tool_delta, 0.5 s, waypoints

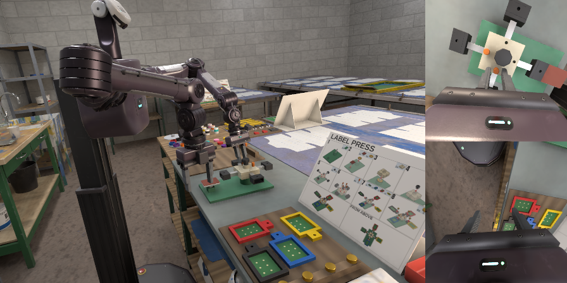R -75 365 760, 0 100 0, 82 0 57, 70. L 97 461 1173, 15 96 -22, -84 0 -55, 24. Base. Camera 575, -3 29 96, 100 9 0

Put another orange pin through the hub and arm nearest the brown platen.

R500500500 L456458466506500480500 B500500500
